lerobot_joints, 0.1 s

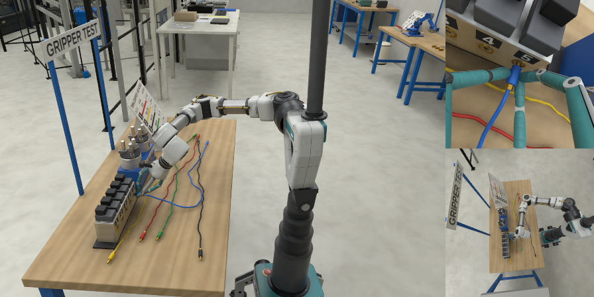R joints 82 33 -82 103 -137 92 -9, 650 -96 59, 57 -19 -80, -23 -97 6, 8, tips 0 -22 196, 4 2 199, -4 2 199. Torso joints 299. Base. Camera 386 1064 917, -6 -87 -49, -100 6 1
{"j1.pos": 82.1, "j2.pos": 32.5, "j3.pos": -82.3, "j4.pos": 103.5, "j5.pos": -137.2, "j6.pos": 91.6, "j7.pos": -9.5, "grip.pos": 5, "thumb_x.pos": 0.0, "thumb_y.pos": -21.9, "thumb_z.pos": 196.4, "index_x.pos": 4.1, "index_y.pos": 1.6, "index_z.pos": 199.0, "middle_x.pos": -4.5, "middle_y.pos": 2.4, "middle_z.pos": 199.0, "t1.pos": 298.6, "forward.pos": 0.0, "left.pos": 0.0, "turn_left.pos": 0.0}

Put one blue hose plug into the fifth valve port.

{"j1.pos": 82.1, "j2.pos": 32.5, "j3.pos": -82.3, "j4.pos": 103.3, "j5.pos": -137.3, "j6.pos": 91.5, "j7.pos": -9.5, "grip.pos": 12, "thumb_x.pos": 0.0, "thumb_y.pos": -31.7, "thumb_z.pos": 196.6, "index_x.pos": 7.7, "index_y.pos": 4.8, "index_z.pos": 199.6, "middle_x.pos": -7.3, "middle_y.pos": 3.8, "middle_z.pos": 199.1, "t1.pos": 298.6, "forward.pos": 0.0, "left.pos": 0.1, "turn_left.pos": 0.0}
